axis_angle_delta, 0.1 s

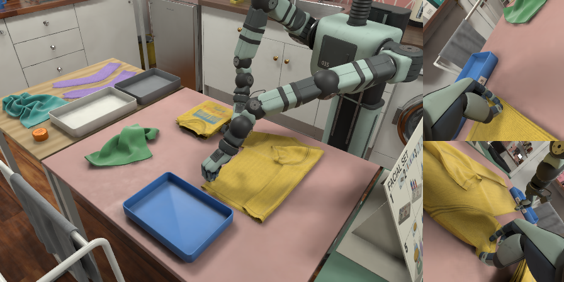R 469 -110 814, 0 1 -100, 76 65 0, 16, tips 12 19 105, 12 59 106, 5 36 62, -8 34 55. L 711 35 811, 0 -1 -100, -100 6 0, 0, tips 13 -34 102, 14 -45 103, 6 -36 58, -8 -34 52. Base. Camera 1157 668 1534, -46 -66 -59, -82 57 0

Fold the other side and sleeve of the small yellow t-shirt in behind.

right position: 0.0 -0.1 -0.3; rotation: -0.69 0.72 0.01 0.4; gripper: 1.6; thumb: 0.0 0.2 0.0; index: 0.0 0.0 -0.1; middle: 0.0 0.0 0.0; ring: 0.0 0.0 0.0
left position: 0.0 0.0 -0.1; rotation: 0.00 -1.00 0.06 0.1; thumb: 0.0 0.3 0.1; index: 0.0 -0.3 0.1; middle: 0.0 0.0 -0.3; ring: 0.0 0.0 -0.2
base: 0.0 0.0 0.0
